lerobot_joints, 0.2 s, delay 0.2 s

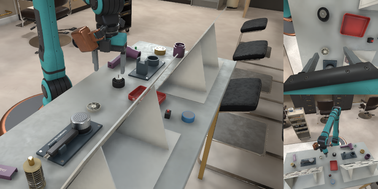R joints 41 -4 101 1 83 48, 482 -361 140, 1 1 -100, 100 3 1, 80. Camera 726 -1110 537, -14 83 -54, 98 19 4
{"j1.pos": 40.8, "j2.pos": -4.1, "j3.pos": 100.9, "j4.pos": 0.6, "j5.pos": 83.0, "j6.pos": 47.5, "grip.pos": 73}

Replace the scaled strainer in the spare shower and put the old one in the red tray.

{"j1.pos": 47.4, "j2.pos": -0.7, "j3.pos": 97.7, "j4.pos": 0.2, "j5.pos": 83.1, "j6.pos": 95.7, "grip.pos": 73}
